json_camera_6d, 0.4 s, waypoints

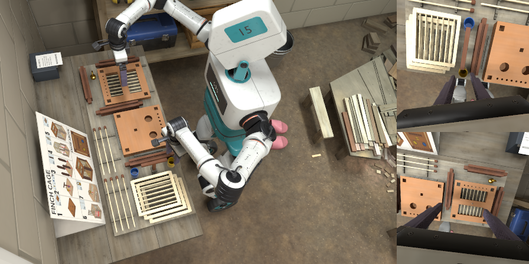R -340 -266 1540, -12 47 87, -32 -85 41, 128. L -108 103 1488, -12 47 87, -57 -75 33, 46. Base. Camera 2328, 12 -47 -87
{"right": {"position": [-0.340, -0.266, 1.540], "rotation": [-0.939, 0.230, -0.258, -0.322, -0.852, 0.412], "gripper": 0.128}, "left": {"position": [-0.108, 0.103, 1.488], "rotation": [-0.810, 0.461, -0.363, -0.574, -0.752, 0.325], "gripper": 0.046}, "base": [0.000, 0.000, 0.000]}

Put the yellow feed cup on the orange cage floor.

{"right": {"position": [-0.339, -0.266, 1.540], "rotation": [-0.939, 0.230, -0.258, -0.322, -0.852, 0.412], "gripper": 0.128}, "left": {"position": [-0.115, 0.124, 1.527], "rotation": [-0.804, 0.468, -0.367, -0.581, -0.747, 0.321], "gripper": 0.046}, "base": [0.000, 0.000, 0.000]}
